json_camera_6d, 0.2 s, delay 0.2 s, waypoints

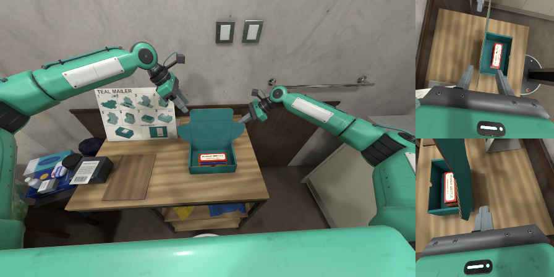R 172 -85 716, -67 47 57, -6 -80 60, 0. L -92 -135 561, 50 55 67, 5 75 -66, 50. Base. Camera 645, 0 -67 -74
{"right": {"position": [0.172, -0.085, 0.716], "rotation": [-0.738, -0.370, -0.564, -0.055, -0.800, 0.597], "gripper": 0.000}, "left": {"position": [-0.092, -0.135, 0.561], "rotation": [0.866, -0.361, -0.346, 0.051, 0.752, -0.657], "gripper": 0.050}, "base": [0.000, 0.000, 0.000]}

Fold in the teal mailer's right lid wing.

{"right": {"position": [0.173, -0.085, 0.716], "rotation": [-0.737, -0.375, -0.562, -0.056, -0.794, 0.605], "gripper": 0.000}, "left": {"position": [-0.060, -0.106, 0.611], "rotation": [0.866, -0.361, -0.346, 0.051, 0.752, -0.657], "gripper": 0.050}, "base": [0.000, 0.000, -0.001]}
